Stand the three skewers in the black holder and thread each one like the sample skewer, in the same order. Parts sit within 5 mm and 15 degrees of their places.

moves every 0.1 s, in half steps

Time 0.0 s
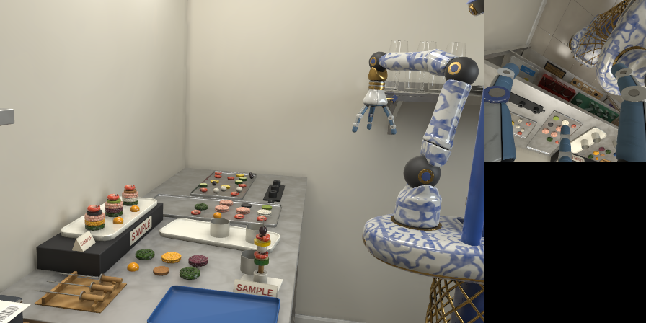C510 R624540674500600500486500401142t500418647i571541647m429541647e670485607

hold
B501502500
B503507500
B505514499
B507522499
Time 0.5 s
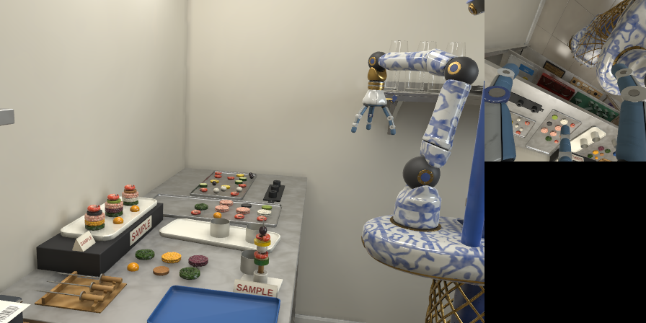C510 R622540670500600500486500401142t500418647i571541647m429541647e668485604

B510529498
B513535498
B515541498
B517546498
B519551497
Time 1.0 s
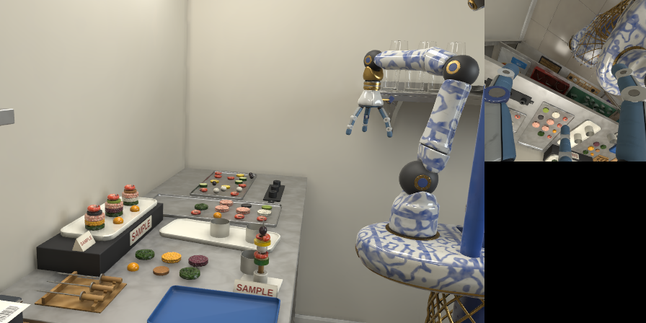C510 R612540650500600500485500401142t500418647i571541647m429541647e658485584

B520555497
B521559497
B522562497
B523564497
B524565496
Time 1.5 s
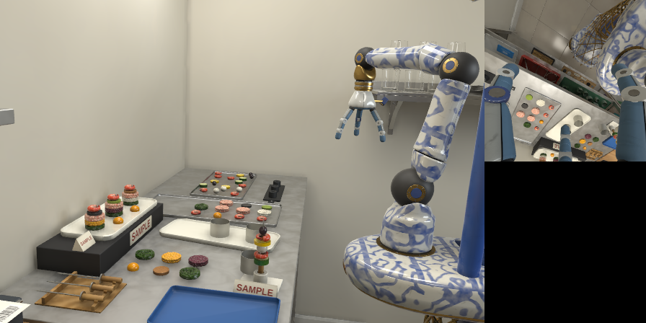C510 R596540618500600500484500401142t500418647i571541647m429541647e642485553

B524566496
B524565497
B523564497
B523562496
B522560497
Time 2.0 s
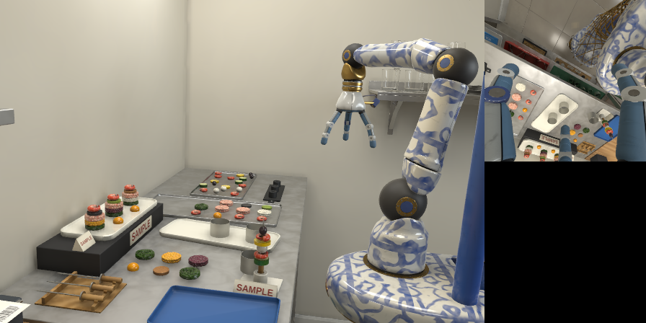C510 R578540585500600500483500401142t500418647i571541647m429541647e624485520

B521557497
B519552497
B517547497
B515542498
B513536498
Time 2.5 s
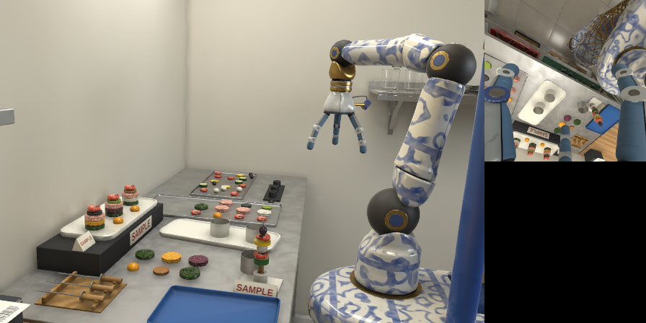C510 R565540561500600500482500402142t500418647i571541647m429541647e609485493

B511530499
B508524499
B506516499
B503509499
hold
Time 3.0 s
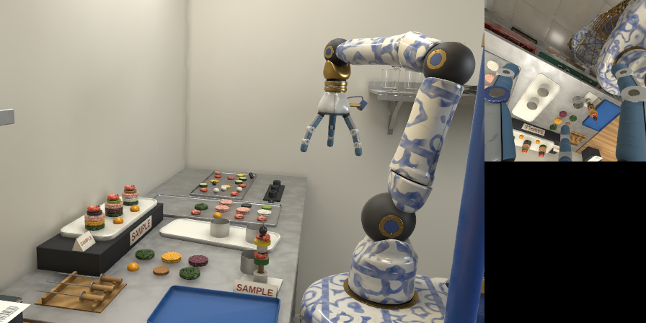C510 R560540552500600500482500402142t500418647i571541647m429541647e603485483

hold
hold
hold
hold
hold
R479508490500512500500t500502500i499499500m501499500
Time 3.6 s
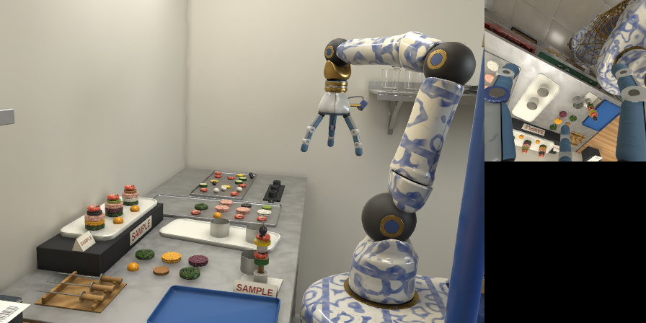C510 R560540552500600500482500402142t500418647i571541647m429541647e603485483

R459516480500526500500t500507500i494497500m506497500
R448522474502534500500t500512500i490494500m510494500
R446524474502536500500t500511500i490495500m510495500
R444524472500536500500t500509499i491495499m509495499
R440524471500536500500t500506500i491495500m509495500
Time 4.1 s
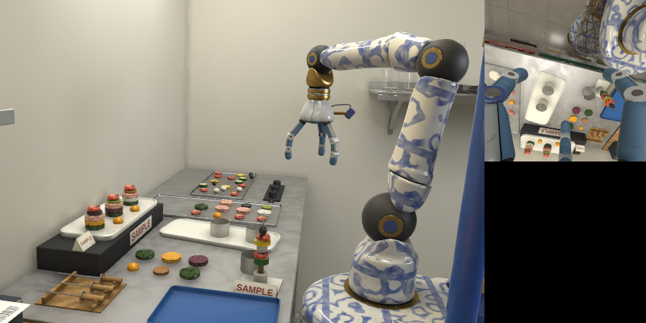C510 R546546545501600501453501412119t500432647i558534647m442534647e598484481

R440526471502538500500t500505500i491494500m509494500
R442524473502538500500t500505500i490494500m510494500
R442524473502536502500t500506500i490494500m510494500
R442524471500536502500t500508500i490494500m510494500
R442524471500538500500t500508500i490494500m510494500
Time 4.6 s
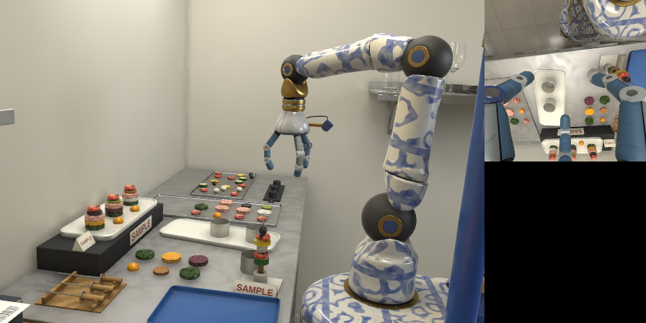C510 R530553538502600502425503434091t500442647i544525647m456525647e590483482

R442526471502538500500t500509500i490494500m510494500
R442524471502538502500t500508500i489494500m511494500
R442524473502538502500t500508500i489494500m511494500
R442524473500536502500t500511500i489494500m511494500
R440524471500536502500t500512500i490494500m510494500
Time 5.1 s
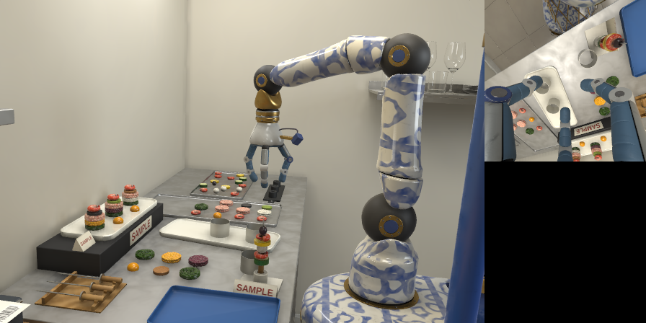C510 R513560530502600503406503465058t500455647i529517647m471517647e579482484

R442524471502538500500t500512500i495497500m505497500
R442524473502538500500t500512500i496498500m504498500
R442524473500538502500t500509500i499499500m501499500
R442524471500536502500t500505498i490494496m510494496
R442524471502536502500t500502500i499499500m501499500
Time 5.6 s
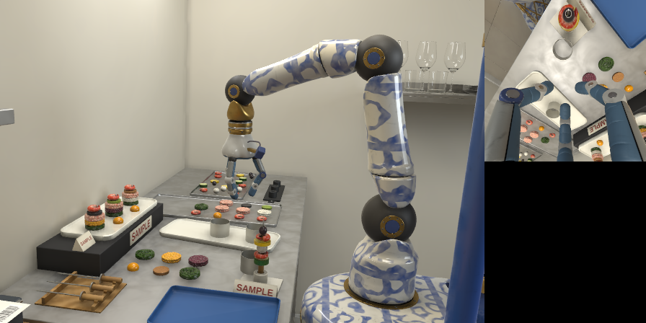C510 R497567522504600502400504501035t500472646i521512646m479512646e566483485

R442524473502538500500t500503499i497498499m503498499
R442524473502538500500t500510497i491495496m509495496
R442526473502536502500t500502501i503502501m497502501
R440526471500536502500
R442524471500538502500t500497502
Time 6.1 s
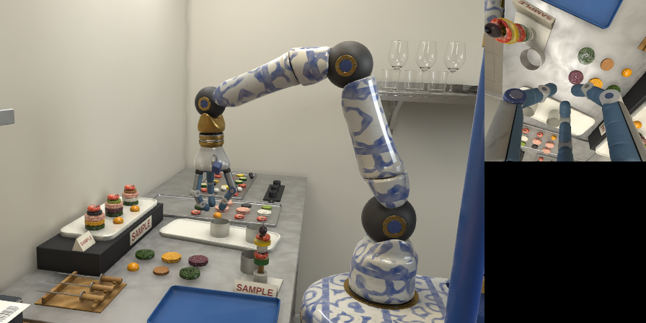C510 R481574514505600502407504536029t500476646i519511646m481511646e551487485

R442524471502538502500i503502501m497502501
R442524471502536502500
R442524473500536500500
R442524473500538500500
R442526473502538502500
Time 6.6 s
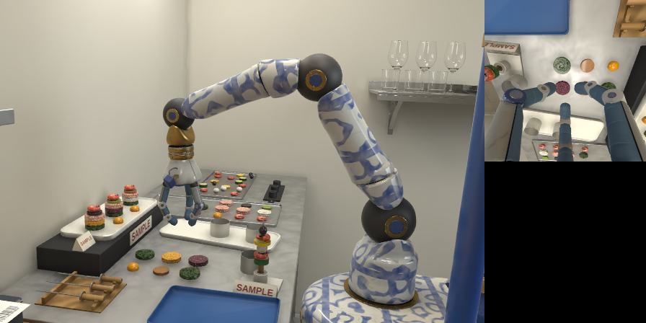C510 R464581506506600501426504567033t500475647i521512647m479512647e536495483

R442524471502536502500
R442524471502536502500
R442526473502538502500
R442524473500538500500
R442524473500538500500
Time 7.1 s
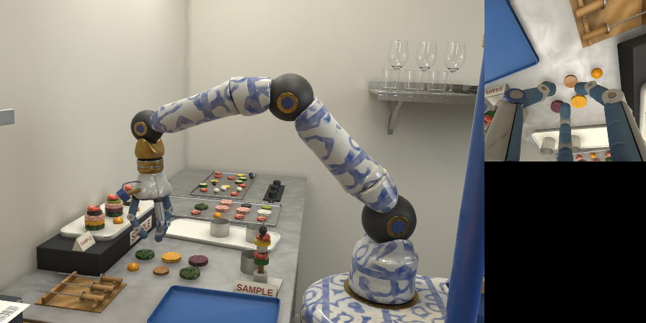C510 R448588498507600500455503589033t500475647i521512647m479512647e521506479

R442526473502536502500
R440524471502536502500
R434526472502536502500
R431530478502534502500
R433532486500522502500
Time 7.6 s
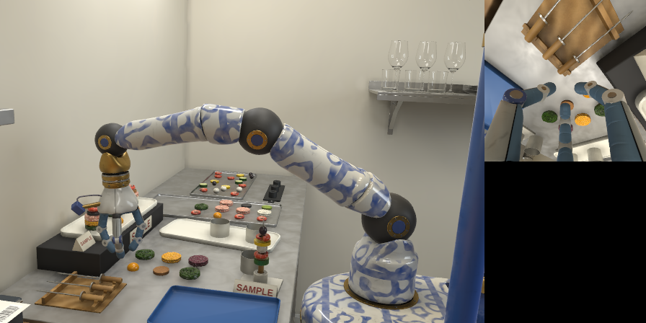C510 R432595491507600500485501599033t500475647i521512647m479512647e507524477

R442528496500510502500
R465518500
hold
hold
R500498502
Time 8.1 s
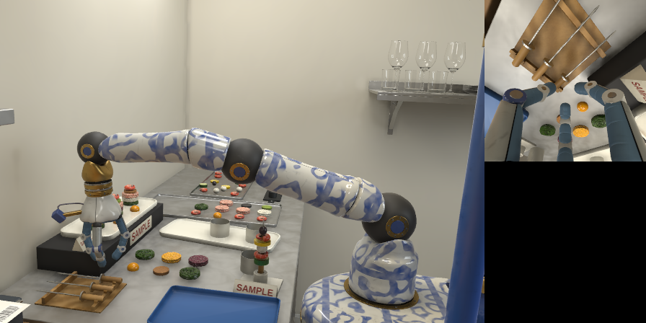C510 R423600490506600499493501600033t500475647i521512647m479512647e500539481

R498502502500500500500
R498524500500500498500
R497548495499498496500
R497552495
R500544500
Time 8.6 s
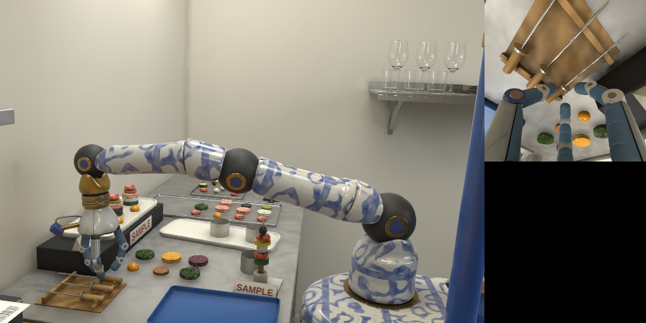C510 R422608490508600499492502600033t500475647i521512647m479512647e498544481

R502524500
hold
hold
Rt500503500i498498500m503499500
Rt500505500i496497500m504497500
R500500500t500505500i495497500m504497500
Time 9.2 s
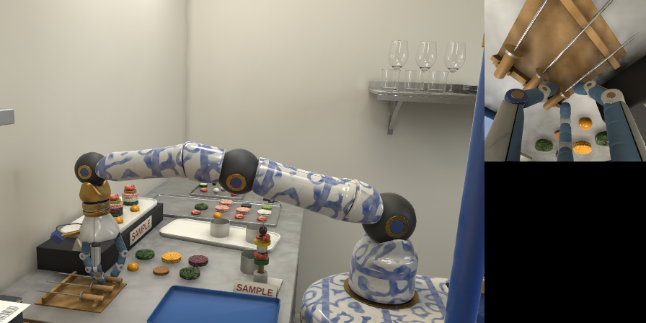C510 R422612490508600499492502600029t500478647i520511647m481511647e498544481

Rt500505500i495498500m505497500
Rt500505500i495498500m505498500
Rt500505500i495497500m505498500
Rt500500499i495497500m505497500
Rt500499500i495496500m505497500
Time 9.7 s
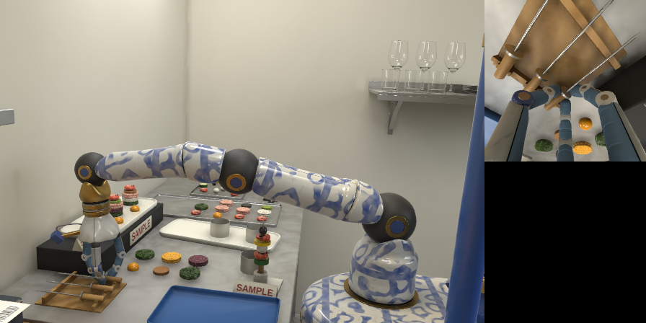C510 R422612490508600499492502600016t500483647i513509647m487508647e498544481

Ri495496499m505497499
Ri494496499m501499499
Rt500506497i494496496m505496497
Rt500512495i489493493m510493494
R502494498t500514493i487492491m512492492
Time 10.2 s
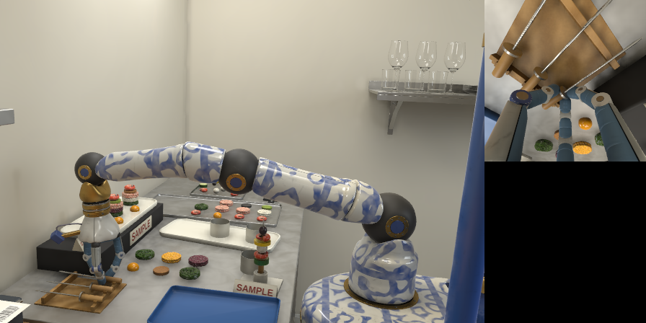C510 R422612490508600499492502600010t500482647i508506646m492505646e498544481

R512466500t500513494i489491492
R522432502
R529410507503500505500m510492494
R530402515505502509500i490490493
R532400528506504513500t500513493i489490492m510491493
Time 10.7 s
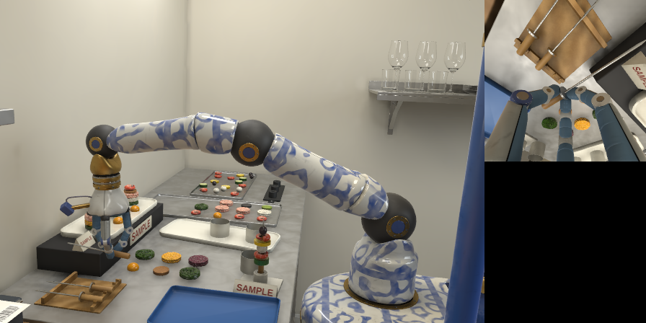C510 R428593491504600501493500600008t500483646i508506646m492505645e506526478

R531406542507504518500t500514493i488489491m511491492e561410487
R538424560508502522500
R546446575510504522500
R552470586511504520500
R553490591509504520500i489488492m510490493
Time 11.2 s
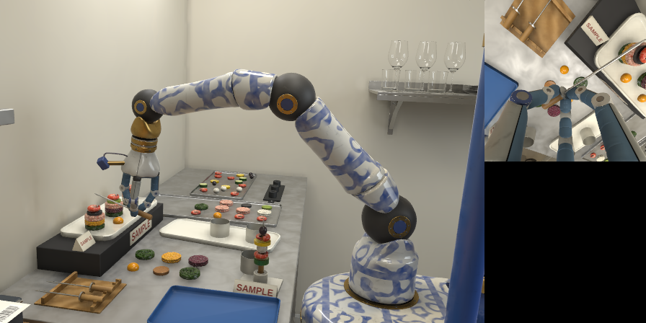C510 R437576507486599508497491600008t500483646i508506646m492505645e525502478

R555498593509504520500
R555500593509504520500
R553502591509502520500
R553502591509502520500
R555500593509504520500
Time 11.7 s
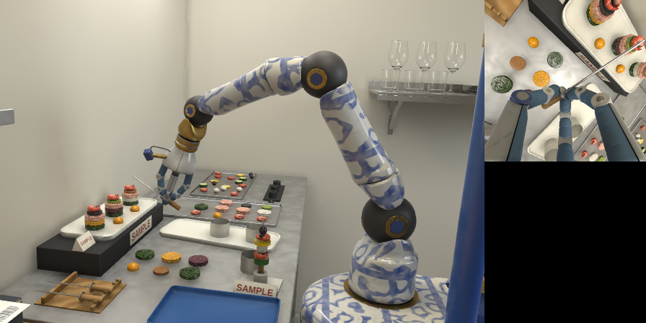C510 R453575535465592517503483598008t500483646i508506646m492505645e541492485

R553500593509504520500
R553500593509504520500
R553500591509504518500i490488492m509490493
R553500593509504520500
R553502593509504520500
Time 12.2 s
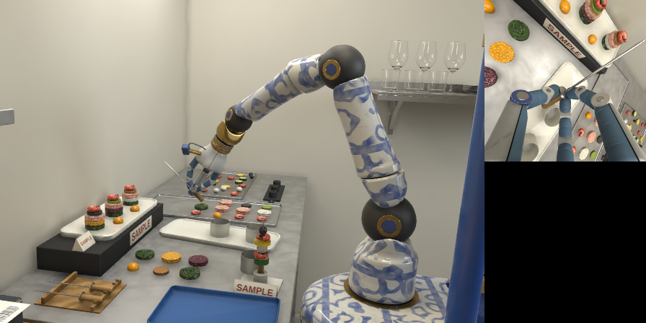C510 R467575562449582526510476597008t500483646i508505646m492505645e552488494

R553502593509504520500
R553502591509502520500
R555500593509502520500
R553500593509504520500i491487492m508490494
R551502592510504522500
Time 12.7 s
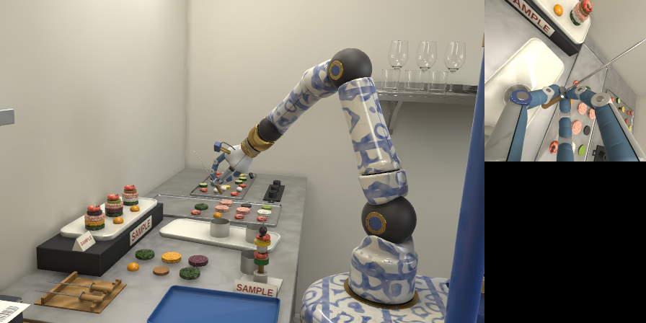C510 R480575585437570533518472594008t500482646i508505646m492504645e559489507

R552502595510502522500
R552500595509502520500
R551500592509504520500
R553500593508504522500
R552500595510504522500
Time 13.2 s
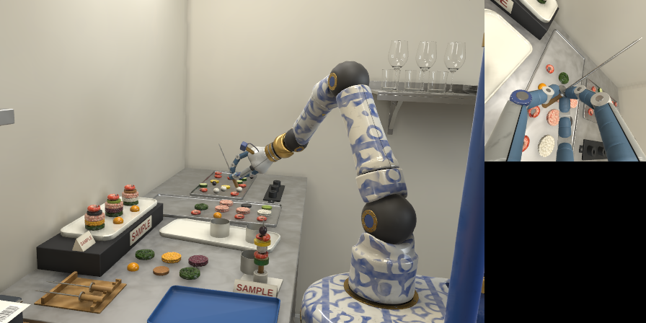C510 R496575614425552541528469591007t500482647i508504646m493503645e562496524

R552502595510504522500t500516492i492489493m507492495
R552502595509504520500
R553502593509504520500
R551506590508504522500
R549518592510506524500
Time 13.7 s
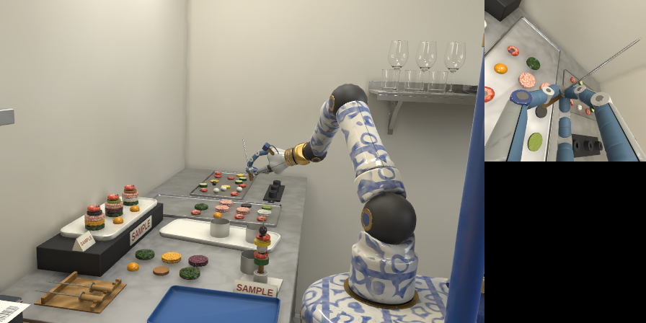C510 R511576640418533547537468587007t500482646i508504646m493503645e568511542

R547532590510506524500
R545550581510504524500m506492495
R538564570510504522500
R529566554509504518500
R518556534505504515500
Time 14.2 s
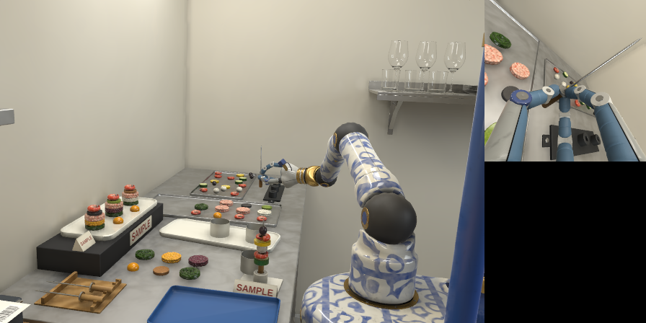C510 R522589661415511552546469583007t500482646i508504646m493503645e576538560

R507532516505504509500
Ri493489494m505492496
hold
hold
hold
hold
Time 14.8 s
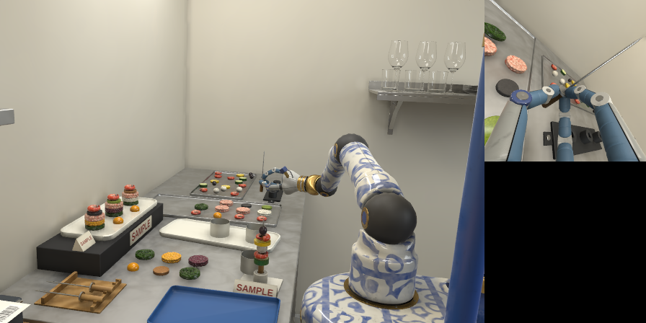C510 R523593663416507553549469582007t500482646i508504646m492503645e577544561

R498500500
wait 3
B500498500
B499494500
B499488500
B498481500
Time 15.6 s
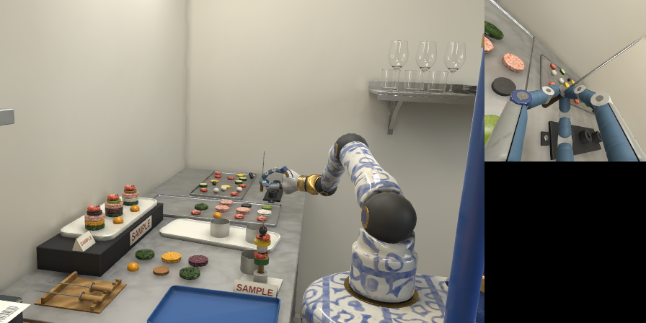C510 R524593666416507553549469582007t500482646i508504646m492503645e578544564

B497475500
R500500502 B497470500
B497466500
B496462500
B496459500
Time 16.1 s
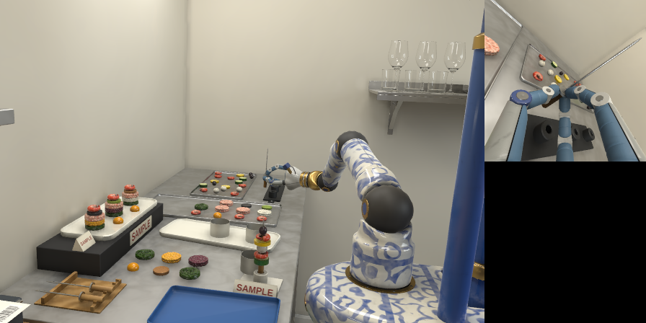C510 R529593683416507553549469582007t500482646i508504646m492503645e582544581

B496456500
B496456500
B495456500
R500498498 B495456500
B496458500
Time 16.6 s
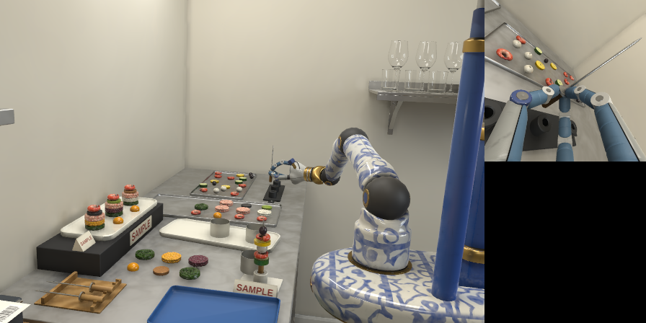C510 R536593706416507553549469582007t500482646i508504646m492503645e589544604

B496460500
B496464500
B497469500
B498474500
B498479500
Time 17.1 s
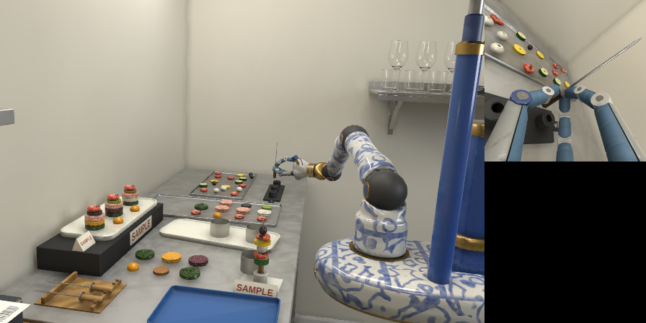C510 R541593725416507553549469582007t500482646i508504646m492503645e594544623

B498485500
B499492500
hold
hold
hold
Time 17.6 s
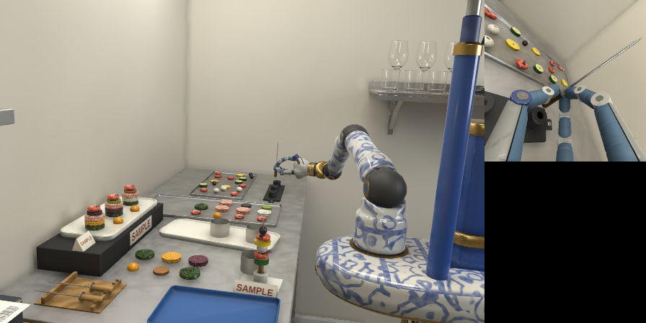C510 R542593729416507553549469582007t500482646i508504646m492503645e596544627

hold
hold
R502502500
R504506503498500498500
R505508505
R503508505498500498500
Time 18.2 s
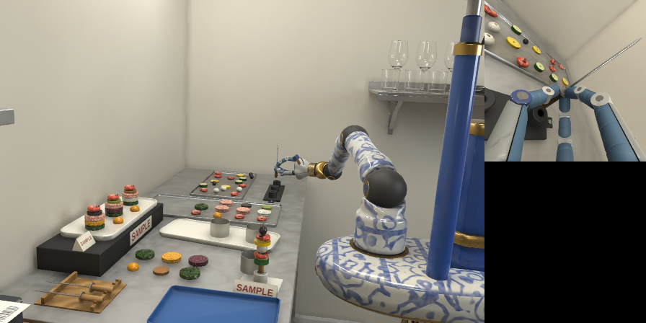C510 R542594729416508553549469582007t500482646i508504646m492503645e596545627

R505508505496500497500
R505508505
R505510505498500498500
R503510505
R502508502
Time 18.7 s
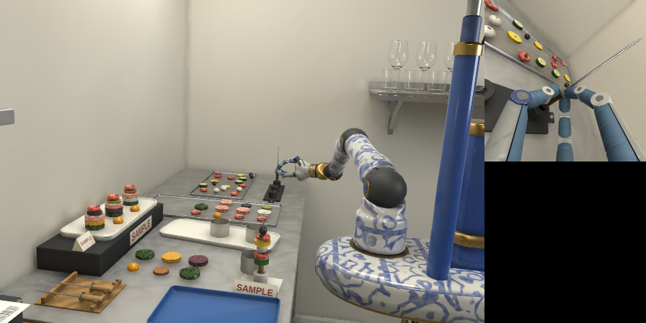C510 R544597731416511553548470583007t500482646i508504646m492503645e596547628

R502508500
R500510500
R500512500498500500500
R500512500
R500510500
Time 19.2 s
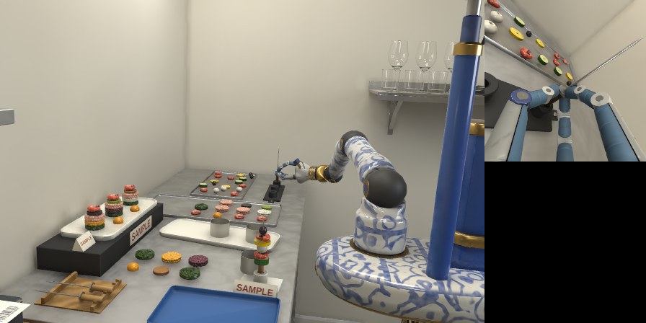C510 R544600731416512553548471583007t500482646i508504646m492503645e596549628

R500510500
R500510500
R500510500
R500510500
R500510500
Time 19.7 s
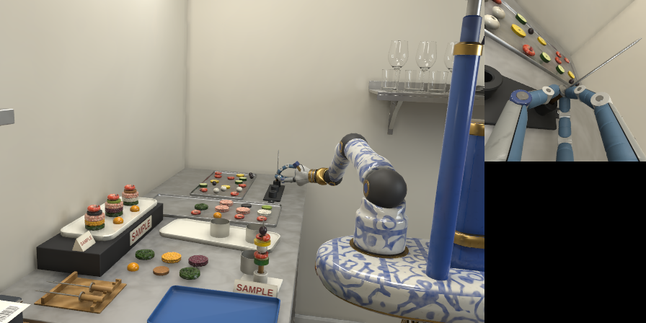C510 R544603731416512553548471583007t500482646i508504646m492503645e596552629

R500508500
R500504500
hold
hold
Rt500509496i496494497m503495498
Rt500501500i500499500m500499500
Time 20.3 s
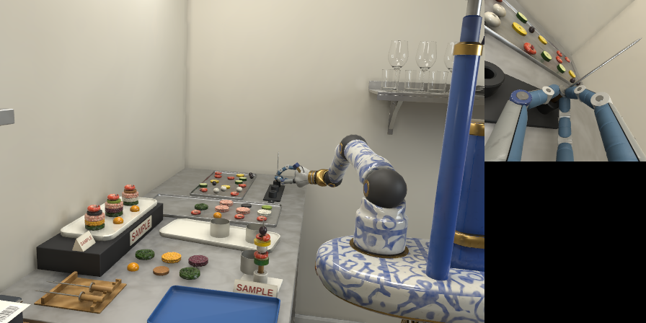C510 R544604731416512553548471583008t500482647i508504646m492503645e596553629

Rt500499500i501500500m499500500
Rt500499500i501501500m499501500
Rt500499499i502501499m498501499
Rt500498500i502501500m497501500
Rt500494499i510505500m491505500
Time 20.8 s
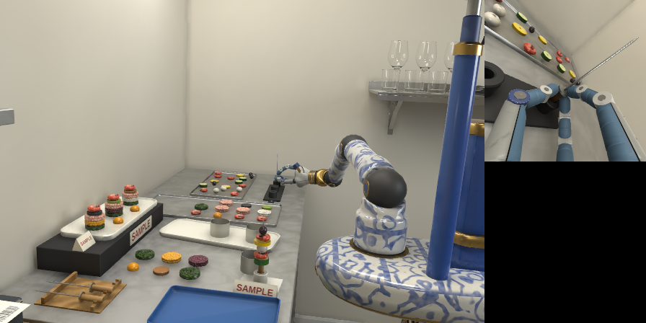C510 R544604731416512553548471583013t500479647i510506646m490505645e596553629

Ri509505501m491506501
Rt500497500
Rt500501500
R512496488t500499500i503503500m496503500
R538490468500500498500t500501500m497502500
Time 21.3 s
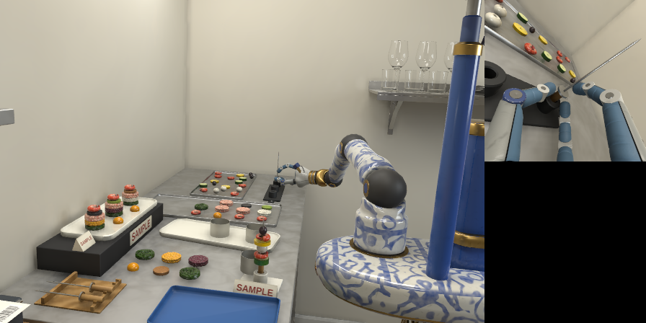C510 R545604730416512553548471583030t500475646i519511647m481511646e597551628

R538484444497498491500
R502482419493494484500t500501500
R470480403489494480500i501500500
R455480397488494478500
R453482396488492476500
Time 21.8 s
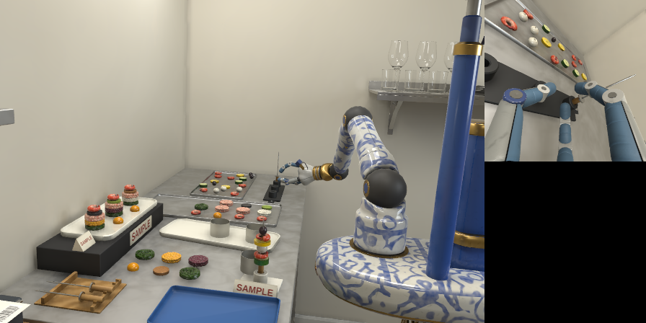C510 R544599708417527549542470586033t500476646i521513646m479512646e594525619

R453482400488492476500
R453482400488492476500
R451482400488492476500
R449482399488492476500
R451484400488492476500
